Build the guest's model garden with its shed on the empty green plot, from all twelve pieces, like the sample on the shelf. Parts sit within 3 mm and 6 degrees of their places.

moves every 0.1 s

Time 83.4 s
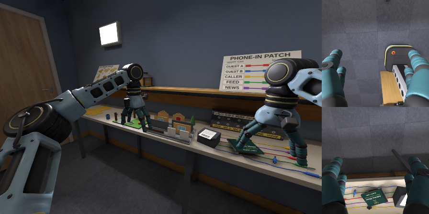C515 R581552319500600500415500553112t519434631i519566631m481566631r481434631e582531250 L473551360500600500585500448112t519566631i519434631m481434631r481566631e424530312 E531515

R500500498 L500499498
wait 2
Re503499500 L500500499e500498501
Le498497501
Re507495499 Le497495501
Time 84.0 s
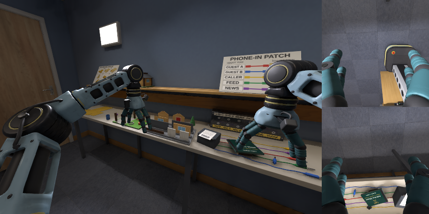C515 R581554319500600500415500553112t519434631i519566631m481566631r481434631e583532249 L473552360500600500585500447112t519566631i519434631m481434631r481566631e424531312 E531515

Re508495498 Le497494501
Re509494498 Le496493501
Re510493498 Le496493502
Re510492498 Le495492502
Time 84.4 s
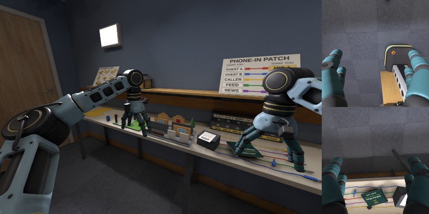C515 R581558319500600500415500552112t519434631i519566631m481566631r481434631e586534249 L473557360500600500585500448112t519566631i519434631m481434631r481566631e422533312 E531515

R500501498e511491498 Le495490501
Re511490498 L501500498e494489501
Re511489498 Le494488501
Re511488498 Le494487501
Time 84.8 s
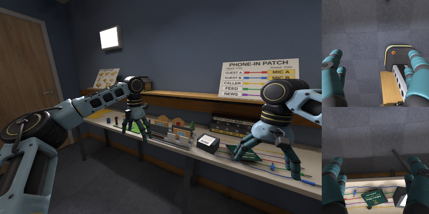C515 R581565319500600500415500553112t519434631i519566631m481566631r481434631e590537247 L473563360500600500585500448112t519566631i519434631m481434631r481566631e420536312 E531515

Re510487498 Le494487501
Re510487498 Le494486501
Re509487498 Le494486501
Re509487499 Le494485501
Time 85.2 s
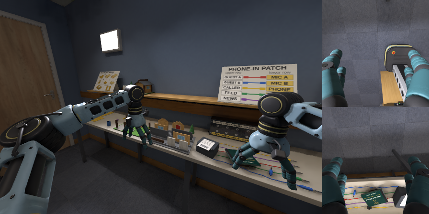C515 R581573319500600500415500553112t519434631i519566631m481566631r481434631e594541246 L473572360500600500585500448112t519566631i519434631m481434631r481566631e417540312 E531515

Re508486499 Le494484501
Re508485499 Le495484501
Re507485499 Le495483501
Re507485499 Le496483501
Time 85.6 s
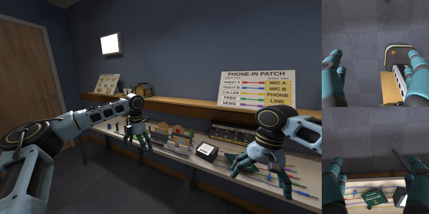C515 R581583318500600500415500553112t519434631i519566631m481566631r481434631e597545245 L473581360500600500585500447112t519566631i519434631m481434631r481566631e415544312 E531515

Re506485499 Le496482501
Re506486499 Le496482501
Re505485500 Le497481501
Re504485500 Le497481501
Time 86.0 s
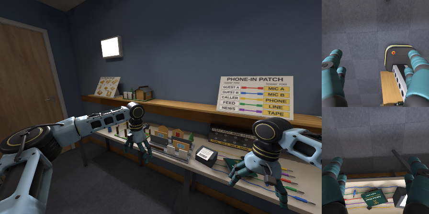C515 R581593318500600500415500552112t519434631i519566631m481566631r481434631e600549245 L473591360500600500585500448112t519566631i519434631m481434631r481566631e413547313 E531515

Re504485500 Le498481501
Re504485500 Le498481501
Re503485500 Le498480501
Re503485501 Le499480501
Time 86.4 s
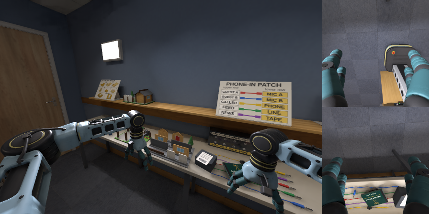C515 R581602318500600500415500553112t519434631i519566631m481566631r481434631e601553245 L473600360500600500585500448112t519566631i519434631m481434631r481566631e412550313 E531515

R500499498e502485501 Le499480501
Re502485501 Le500480502
Re501486501 Le500480502
Re501487501 Le501482502
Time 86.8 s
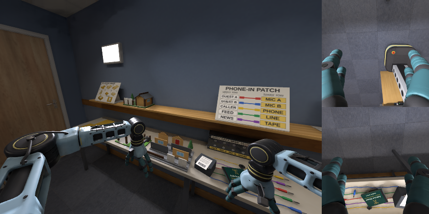C515 R581611318500600500415500552112t519434631i519566631m481566631r481434631e602557245 L473610360500600500585500448112t519566631i519434631m481434631r481566631e412552313 E531515

Re500489501 L500498498e501484501
Re500491501 Le501486501
R501498499e500492501 Le501488502
Re500492500 L500498499
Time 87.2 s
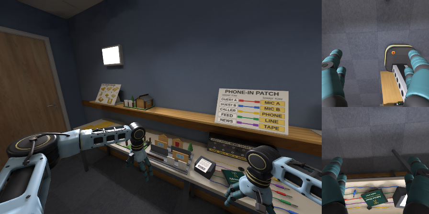C515 R581617318500600500415500552112t519434631i519566631m481566631r481434631e602559245 L473615360500600500585500448112t519566631i519434631m481434631r481566631e412553313 E531515

Re500494501 Le502491502
hold
hold
R500499498e499498501 Le502495501
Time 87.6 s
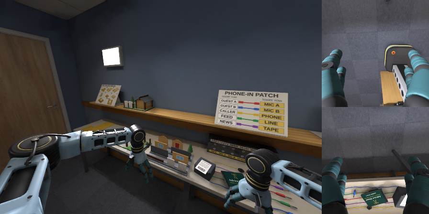C515 R581619318500600500415500552112t519434631i519566631m481566631r481434631e603560245 L473618360500600500585500448112t519566631i519434631m481434631r481566631e412553313 E531515

hold
hold
hold
hold
R500499487t500512500i500488500m500488500r500512500 L496499491t500488500i500512500m500512500r500488500
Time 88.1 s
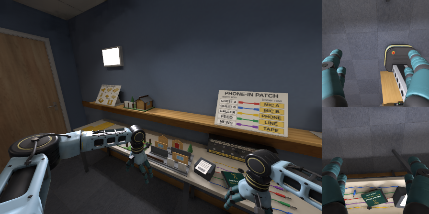C515 R581620318500600500415500552112t519434631i519566631m481566631r481434631e603559245 L473618360500600500585500448112t519566631i519434631m481434631r481566631e412553313 E531515

R501499474 L491499483e485513491
R501499457t500511500i500489500m500489500r500511500 L484498470t500489500i500511500m500511500r500489500e475522483
R502498444t500510499i500490499m500490499r500510499 L478498462t500489499i500510499m500510499r500489499
R501498436t500511500i500490500m500490500r500510500 L474498458t500489500i500511500m500511500r500489500
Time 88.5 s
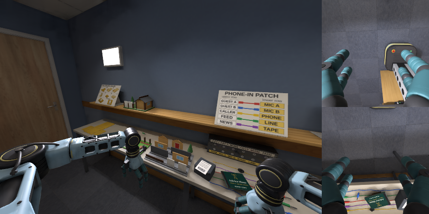C515 R581620306501600501415500553087t519449631i519552632m481552632r481448632e610559235 L468618352500600500585500448088t519551631i519447631m481447631r481552631e404560308 E531515

R501499433t500511500i500489500m500489500r500511500 L475499458t500489500i500511500m500511500r500489500
R502500433t500501500i500495500m500495500r500505500 L480499465t500495500i500511500m500511500r500489500
R502500433t500507500i500489500m500489500r500511500 L485500475t500495500i500504500m500504500r500496500
R502500434t500504500i500497500m500497500r500503500e514501446 L492500485t500496500i500504500m500504500r500496500
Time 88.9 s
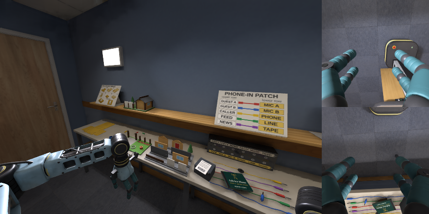C515 R582620284501600501415500553069t519457631i519542631m481542631r481458631e619559217 L460618340501600501585500448066t519541631i519459631m481459631r481541631e396568298 E531515

R502500436i500496500m500496500r500504500e510500445 Lt500496500i500505500m500505500r500495500
R501499447t500508499i500488498m500488498r500512498 Lt500491499i500515499m500515499r500485499
R500500460t500516497i500474495m500474495r500526495 Lt500497500i500504500m500504500r500496500
R500499477t500499500i500501500m500501500r500499500 Lt500502500i500498500m500498500r500503500
